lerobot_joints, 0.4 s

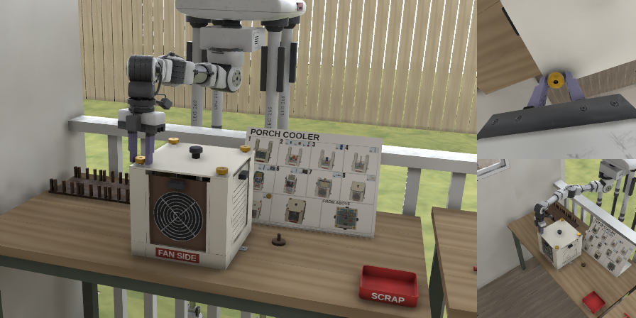R joints 17 99 -91 34 -85 94 -154, 954 3 262, 6 0 -100, 15 99 0, 35. Torso joints 656. Base. Camera 2144 581 658, -92 -25 -29, -27 96 3
{"j1.pos": 16.8, "j2.pos": 99.4, "j3.pos": -90.6, "j4.pos": 33.8, "j5.pos": -85.5, "j6.pos": 94.4, "j7.pos": -154.0, "grip.pos": 32, "t1.pos": 655.8, "forward.pos": 0.0, "left.pos": 0.0, "turn_left.pos": 0.0}

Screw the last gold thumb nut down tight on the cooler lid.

{"j1.pos": 17.4, "j2.pos": 99.4, "j3.pos": -90.5, "j4.pos": 35.0, "j5.pos": -85.6, "j6.pos": 94.0, "j7.pos": -155.9, "grip.pos": 21, "t1.pos": 655.8, "forward.pos": 0.0, "left.pos": 0.2, "turn_left.pos": 0.0}
